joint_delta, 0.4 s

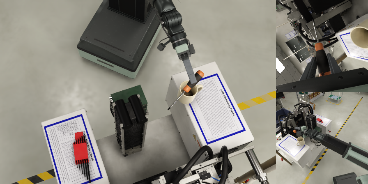R joints -47 163 -2 -19 -69, 687 670 1241, 66 68 -33, -45 0 -89, 33. Torso joints 826. Camera 1325 687 2514, -36 -14 -92, -42 91 2

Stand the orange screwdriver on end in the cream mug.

R477445477569859467
